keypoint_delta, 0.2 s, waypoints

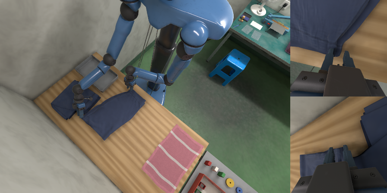R -426 1128 264, -6 74 -67, -68 46 57, 26. L -46 1136 517, -2 98 -22, -76 13 63, 29. Base. Camera 1178, 7 93 36, 100 -8 0

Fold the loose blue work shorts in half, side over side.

R493491508503498498493503506 L500493503483498510491503504 B500500500
